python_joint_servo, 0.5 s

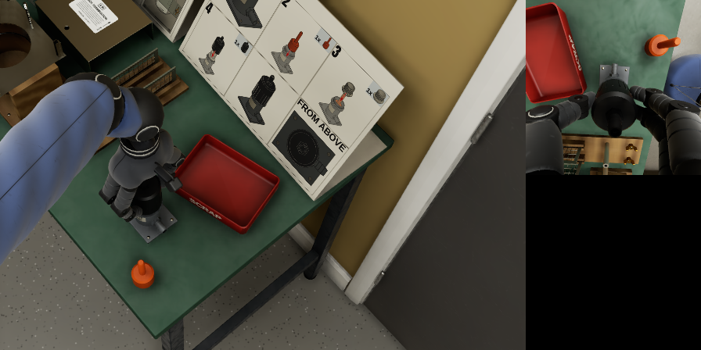R joints 129 -10 -139 85 -36 43 -14, 804 176 106, -1 -1 -100, -92 -38 1, 46, tips 0 -35 176, 15 33 178, -15 33 178. Torso joints 561. Base. Camera 701 -387 1376, 22 38 -90, 94 -34 8
arm.servo_j([2.254, -0.175, -2.430, 1.477, -0.631, 0.751, -0.246])
arm.gripper.move(0.046)
arm.move_thumb(0.000, -0.035, 0.176)
arm.move_index(0.015, 0.033, 0.178)
arm.move_middle(-0.015, 0.033, 0.178)
torso.move(0.561)
base.move(0.000, 0.000, 0.000)

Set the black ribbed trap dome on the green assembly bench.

arm.servo_j([2.327, -0.242, -2.562, 1.502, -0.389, 0.792, -1.141])
arm.gripper.move(0.031)
arm.move_thumb(0.000, -0.011, 0.169)
arm.move_index(0.015, 0.016, 0.173)
arm.move_middle(-0.015, 0.015, 0.173)
torso.move(0.560)
